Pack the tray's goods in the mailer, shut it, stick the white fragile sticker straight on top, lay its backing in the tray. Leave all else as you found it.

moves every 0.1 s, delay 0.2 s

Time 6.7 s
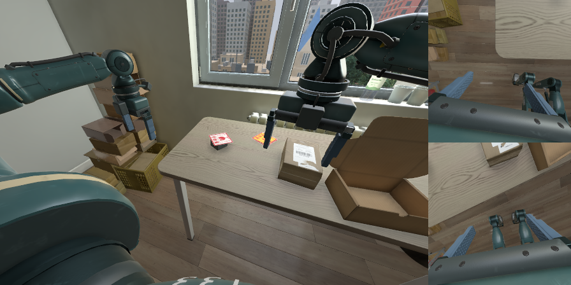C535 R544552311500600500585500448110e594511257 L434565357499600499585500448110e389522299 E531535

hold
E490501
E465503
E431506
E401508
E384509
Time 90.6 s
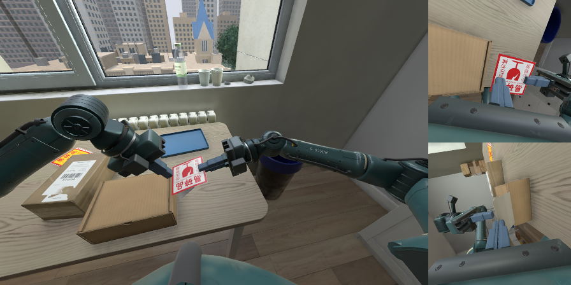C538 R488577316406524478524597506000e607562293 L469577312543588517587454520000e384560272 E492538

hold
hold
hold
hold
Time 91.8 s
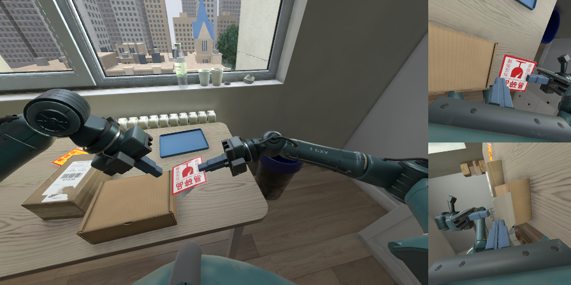C538 R488577316406524478524597506000e607562293 L463574311544588517586453520000e380559268 E492538

R480513495e484520505 L474504494
R478507494 L475503494
R476503495 L474503495
R476501495500500499500 L475503495500500499500
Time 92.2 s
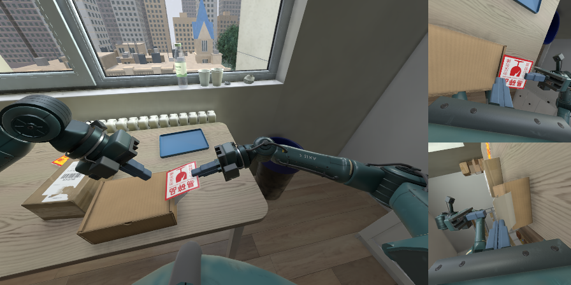C538 R483581315406523476523597504000e603568295 L456575309545587518586452519000e375558260 E492538

R475499494 L475504494
R474499494500500498500 L475504494
R473498494501500496500 L475503495
R472498493501500495500 L477504495500499499500
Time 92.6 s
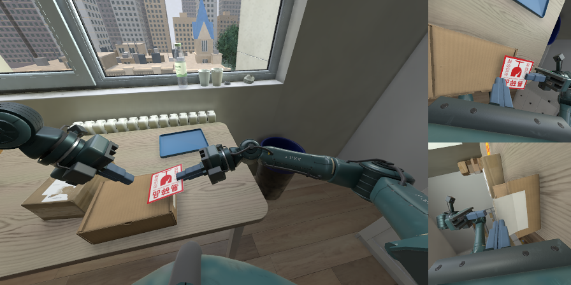C538 R471581312406524476524597504000e595569300 L444576306546587518585451519000e370556248 E492538

R472497493501500495500e476478520 L484505495
R472497494501500495500 L493507495
R473497495502500494500 L502508496
R474498494502500493500 L508510496
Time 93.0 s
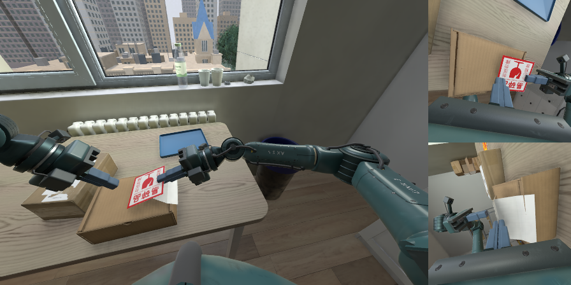C538 R459580309408531476530595506000e586563308 L436578304547586518584450520000e366553238 E492538

R483503495502500490500 L512510496
R493509498503500487500 L513510496
R500513500504500484500 L514510497e500502503
R503515501504500483500 L514511497
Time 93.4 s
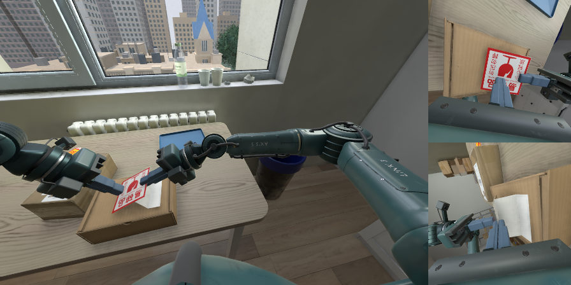C538 R450581307413543477542590508000e574552314 L439582302547587518584450520000e366554237 E492538

R504516501504500484500 L513511498501500499500
R504516501504500485500 L512511498501500498500
R503510501502501490500 L511512500501500497500
L509512502501500496500
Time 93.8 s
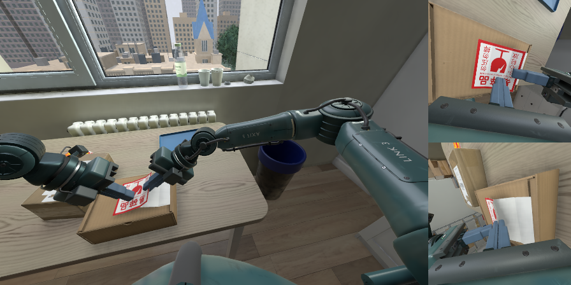C538 R451587307424561480560579513000e567538316 L444586301547586519584450520000e367556239 E492538

L506507503
R501500500
hold
hold
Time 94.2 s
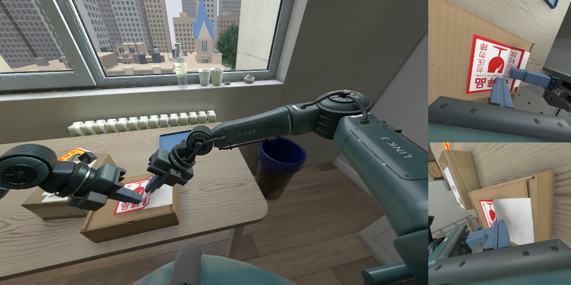C538 R452589307429568481567573514000e564534316 L448591302551584520582446519000e367558239 E492538

hold
R500500500500500500510
R500500500500500500507
hold
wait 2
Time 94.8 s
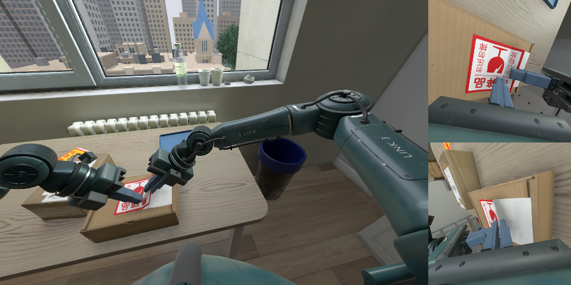C538 R452589307429568481566573514004e564534316 L448591302551584520582446519000e367558239 E492538

hold
L500501500
L500503500
L500504500
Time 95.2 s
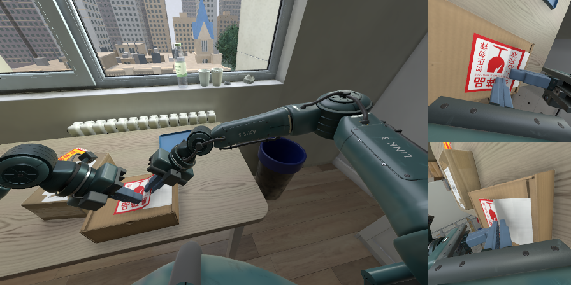C538 R452589307429568481566573514004e564534316 L448591302551584520582446519000e367558239 E492538

L500504500
L500503500
L500503500
L500504500
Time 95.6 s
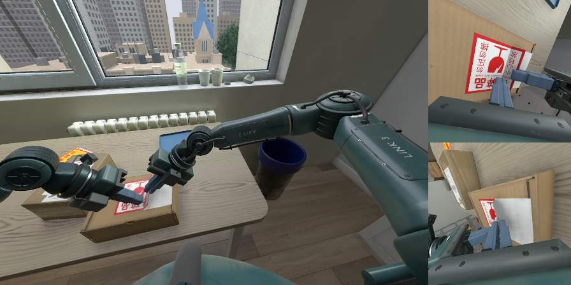C538 R452589307429568481566573514004e564534316 L448592302551584520582446519000e368558239 E492538

hold
hold
L500503500499500500500
R500500500
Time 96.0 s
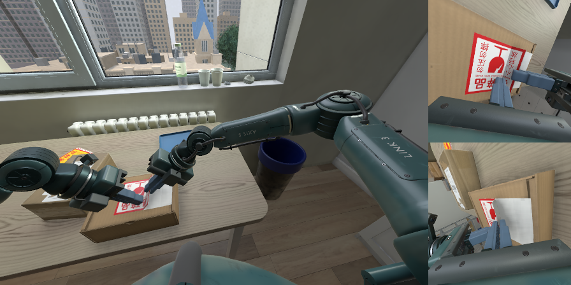C538 R452589307429568481566573514004e564534317 L448592302551584520582446519000e367558239 E492538

hold
hold
L500504500
R503500501
R507500502
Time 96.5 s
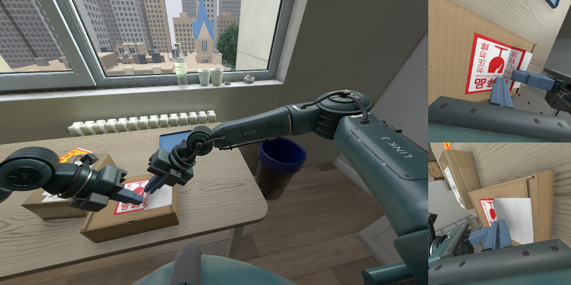C538 R452589307429568481566573514004e564534317 L448592302551584520582445519000e367558239 E492538

R511500503 L500503500
R513499503e512499498
R514499503e515497497
R515499504
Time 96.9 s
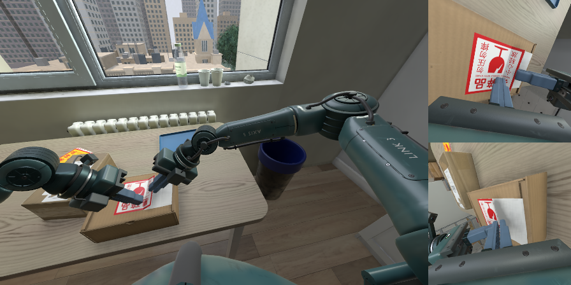C538 R455589308429568481566573514004e567535316 L448592302551584520582445519000e367558239 E492538

R512500503
hold
hold
R500501500500499499495
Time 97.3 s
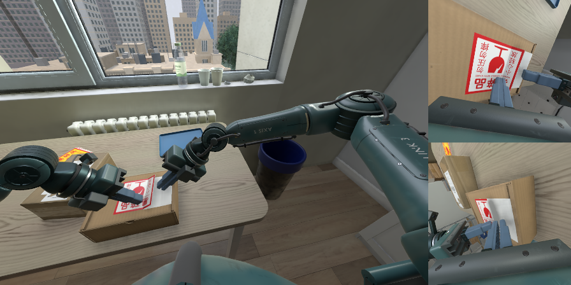C538 R461588309429568482566574514004e573534315 L448592302551584520582445519000e367558239 E492538

hold
R500500501500500500500
hold
hold
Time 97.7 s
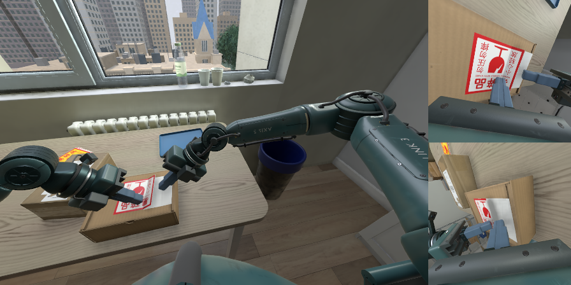C538 R461588309430568481567573515000e573534315 L448592302551584520582445519000e367558239 E492538

hold
R498502500
R494506499
R494508498
R496506499
hold
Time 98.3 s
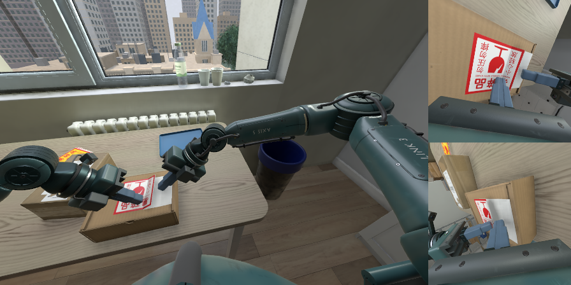C538 R460589309429568481566573515000e572534315 L448592302551584520582445519000e367558239 E492538

R499502500
R499502502
R498502506 L500504500
R497502510
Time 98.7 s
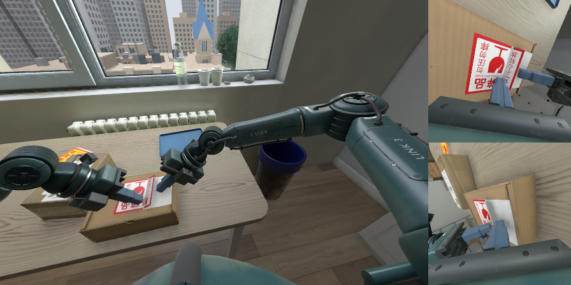C538 R459590309429568481566573515000e571535315 L448592302551584520582446519000e367558239 E492538

R497502513
R497502514
R497502514
R497502513
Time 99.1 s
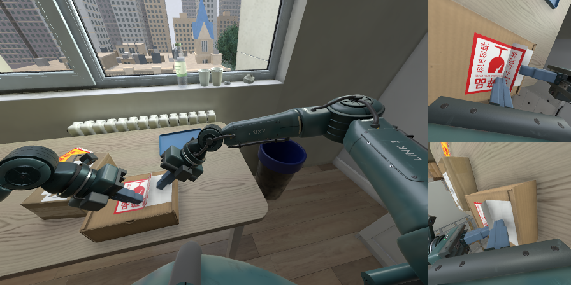C538 R458590312429568481566573515000e570537316 L448592302551584520582445519000e367558239 E492538

R497502515
R497502515
R497502514
R497502510
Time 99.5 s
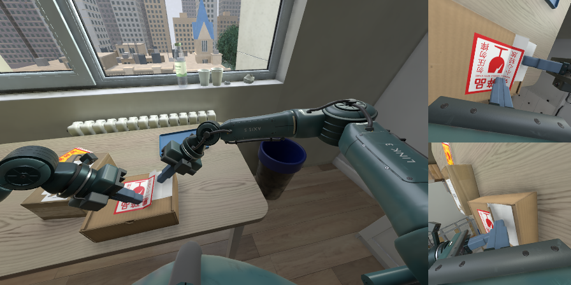C538 R457590318429568481566574515000e569539316 L448592302551584520582445519000e367558239 E492538

R498502506
hold
hold
hold
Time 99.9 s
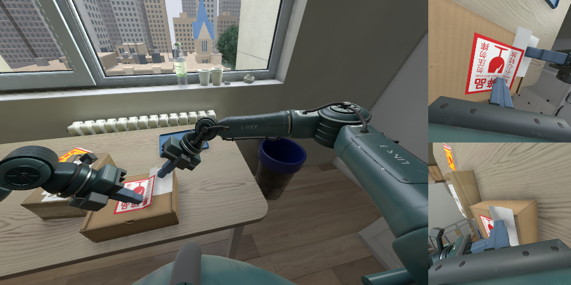C538 R456590322429568481566574515000e568541316 L448592302551584520582445519000e367558239 E492538

R499498501
R498495503500500500510
R496495505
R495496507 L500503499
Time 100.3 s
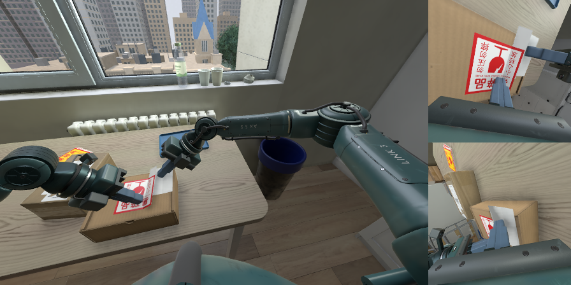C538 R456589322429568481566573515000e568540316 L448592302551584520582445519000e367558239 E492538

R495497509
R495497508
R497499505
hold
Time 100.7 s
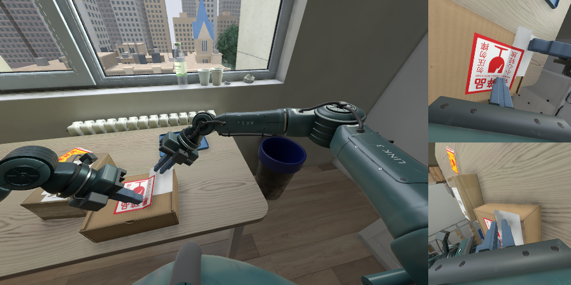C538 R454588325429568481566573515010e566541317 L448592302551584520582445519000e367558239 E492538

hold
hold
R498502500 L500504499
R495503500
R493503499
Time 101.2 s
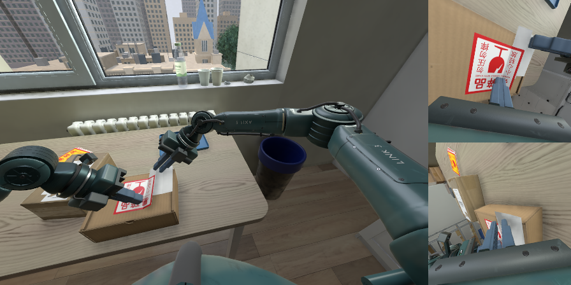C538 R453587326429568481566573515010e565541317 L448592302551584520582445519000e367558239 E492538

R493502498
R494502498
R494501499
hold
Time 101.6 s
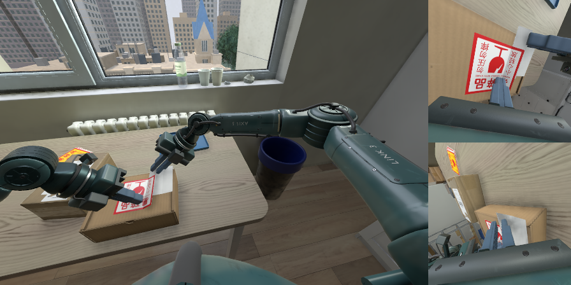C538 R451588325429568481566573515010e562541317 L448592302551583520582445519000e367558239 E492538

hold
hold
R500500500500500500490
hold
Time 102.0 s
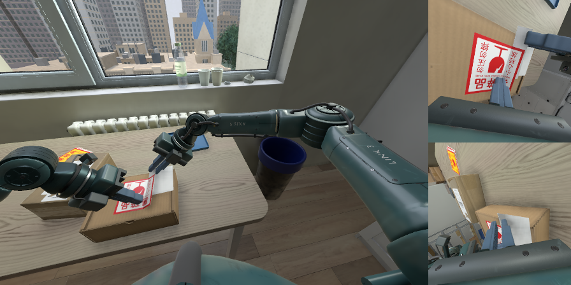C538 R449589325429568481566573515010e561541317 L448592302551583520582445519000e367558239 E492538

hold
hold
hold
hold
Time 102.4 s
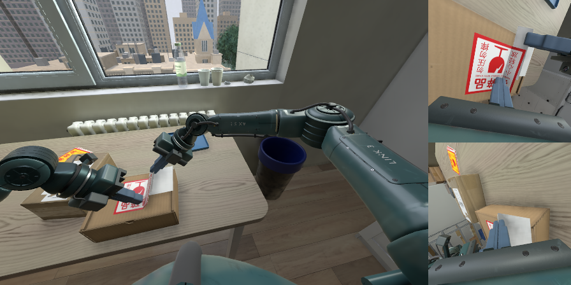C538 R449588325429568481566574515000e561541317 L448592302551583520582445519000e367558239 E492538

hold
hold
R507495502
R514488504
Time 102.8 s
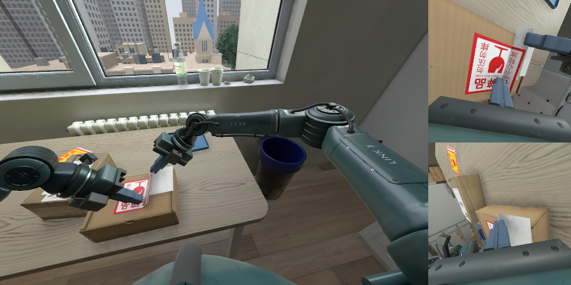C538 R449588325429568481566574515000e561541317 L448592302551583520582445519000e367558239 E492538

R519478508
R520472512 L500503499
R519470520500503499500 L500497499
R516474525499506499500 L497491499
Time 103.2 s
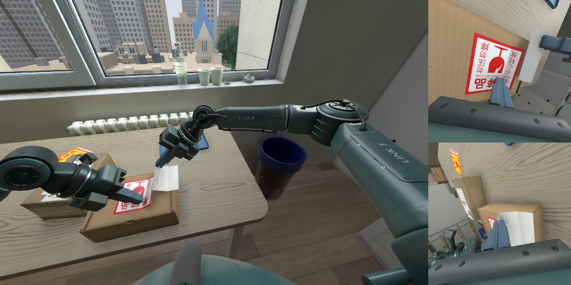C538 R456582327429568481566574515000e566539317 L448592302551583520582445519000e367558238 E492538

R510483533500510498500e503484498 L484490496
R506494539500515498500 L471495493
R502501541500517497500 L476504494
R502504542499518497500 L490510498
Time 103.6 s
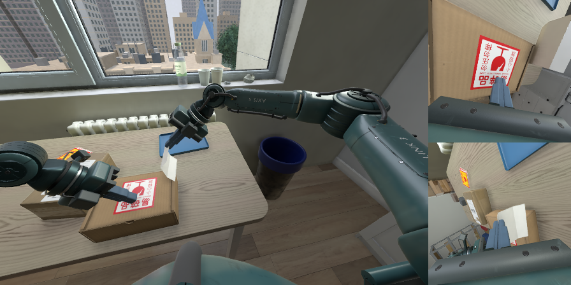C538 R461573339429569489569572507000e570534315 L444588301551584520582446519000e366556236 E492538

R503505543499519497500 L499511500
R503504544500519498500 L500507500
R503503542500518497500 L500503500
R503504543500519497500 L500501500
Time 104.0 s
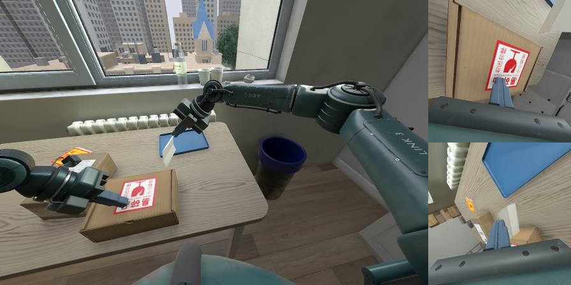C538 R463574357431572507571569487000e566530316 L439591300551584519582445519000e365552230 E492538

R503503542500519497500 L501495500
R504504542500519497500e476494500 L505490501
R504503542500518497500e472496499 L521491505
R504503542500518497500 L536496508
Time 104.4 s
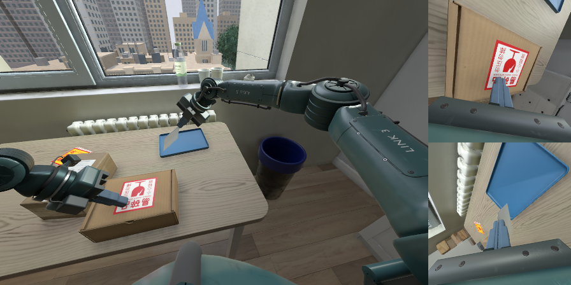C538 R464575375439575525568566468000e559529316 L439590300551584519582446520000e365552230 E492538

R505506540500518497500 L541500510
R505510536500516498500 L537502509
R503519524500511498500 L523507505
R503530511500506499500 L508510502
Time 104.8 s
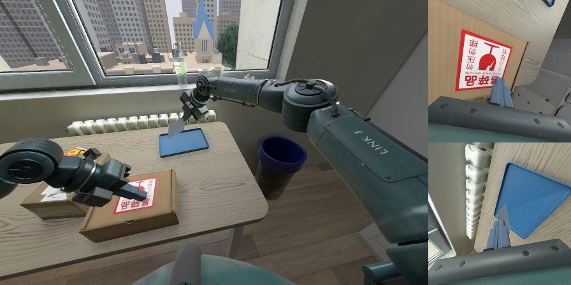C538 R466577391449577538561563452000e546529316 L452588303551584519582446519000e369560243 E492538

R507532498 L501509500
R513530490
R515528487 L500499500
R514527486 L499494500
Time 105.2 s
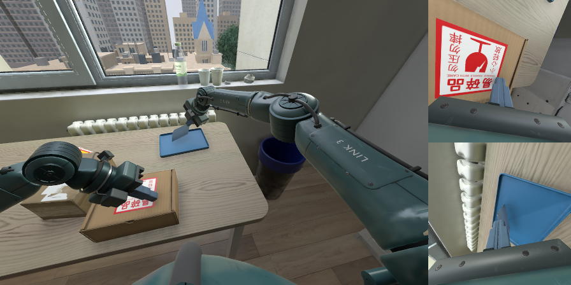C538 R468588396454578543556563446000e541535316 L458591304551584520582446519000e372564249 E492538

R512525488 L498483499
R510522490 L494473495500500500540
R507518493 L482471486500500500540
R504512495 L470474477500501500540
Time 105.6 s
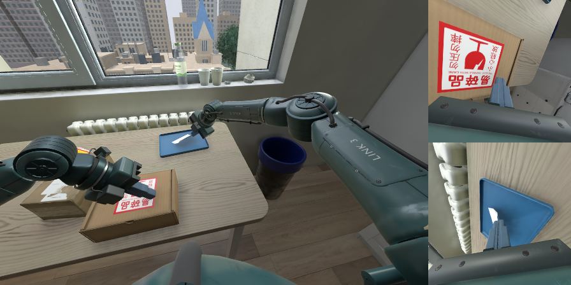C538 R474600391454578543556563446000e551536317 L457586304551584520582446519000e372563249 E492538

R502506497 L463475472500501500540
L463476471500500500535
L464477472
L465478474
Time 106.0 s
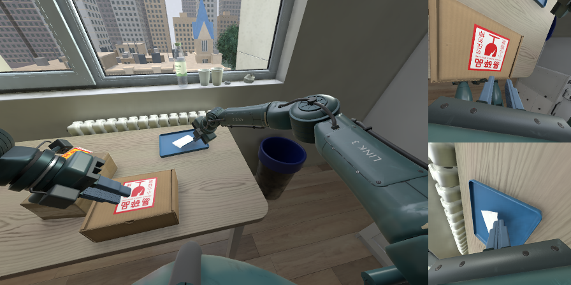C538 R476604389454578543556563446000e553537317 L444575294551584520582446519029e366552235 E492538

L478486484
L492495494
R500501501
hold
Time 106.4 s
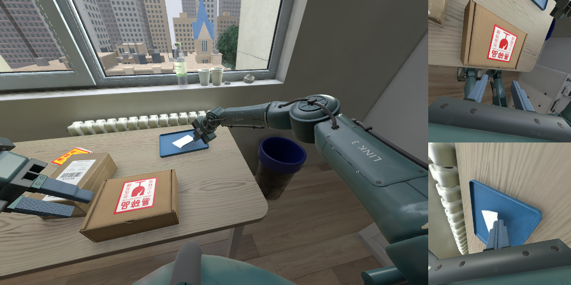C538 R476604389454578543556563446000e553537317 L433567285551583520581445519051e365535212 E492538

L500500500
R500500500500500500520
hold
hold
hold
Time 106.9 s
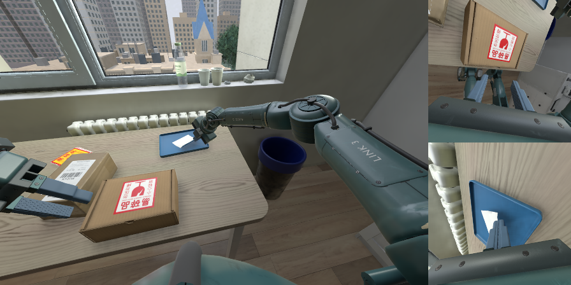C538 R476604389454578543556563446002e553537317 L433567285551583520581445519051e365534212 E492538

R501499499
R507495494
R513488488501500500530e516478499
R515478485
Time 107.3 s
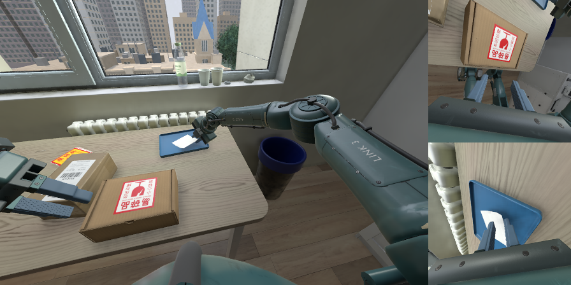C538 R476604389454578543556563446020e554537317 L433567285551584520582445519051e365534212 E492538

R515469485
R515461486
R515455487
R514454487
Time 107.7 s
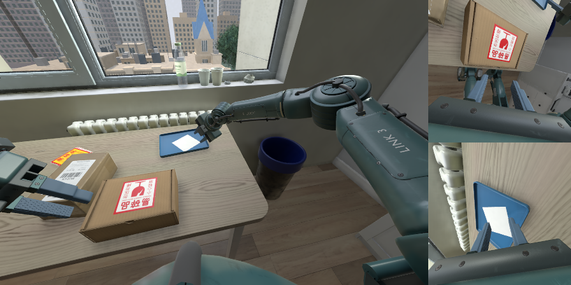C538 R482596383454577544556563447043e562526316 L433567285551583520581445519051e365534212 E492538

R513457488
R508473492
R503490497e502492497
hold
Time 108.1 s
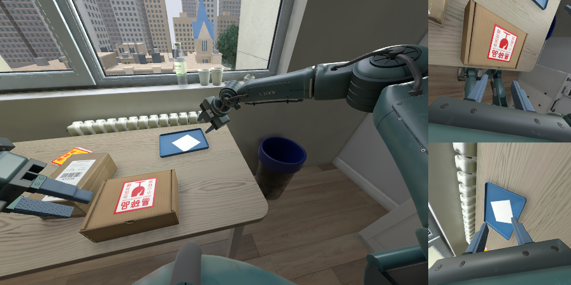C538 R487579379454577544556563446050e572515311 L433567285551583520581445519051e365534212 E492538

hold
hold
hold
hold
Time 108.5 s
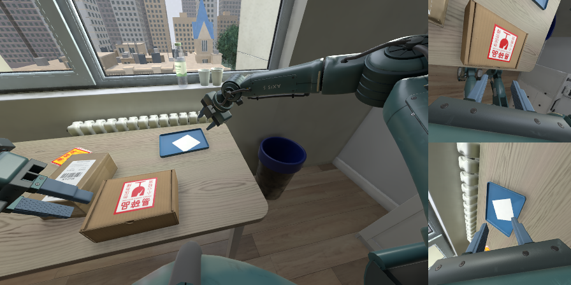C538 R489574377454578543556563446050e572513310 L433568285551584520582445519051e365534212 E492538

hold
hold
hold
hold
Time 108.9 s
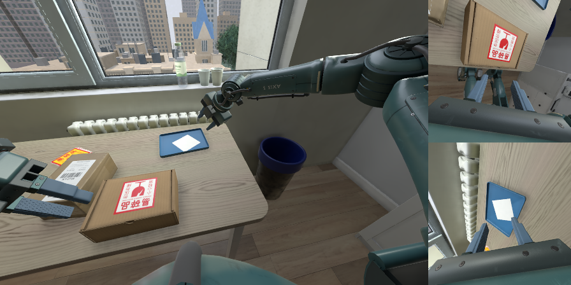C538 R489574377454578543556563446050e572513310 L433568285551584520582445519051e365534212 E492538

hold
hold
hold
hold
